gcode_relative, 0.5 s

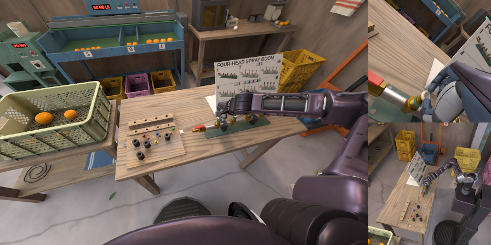R 480 -246 111, 0 0 -100, 100 -3 0, 6, tips 14 25 91, 15 51 91, 6 37 57, -8 35 51, -18 34 46. Base. Head -9 52. Camera 125 -15 566, 61 -10 -79, -16 -99 0

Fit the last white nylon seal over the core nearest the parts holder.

G91 G1 X0.5 Y-0.6 Z-0.6 A0.0 B-0.5 C0.6 S0.0
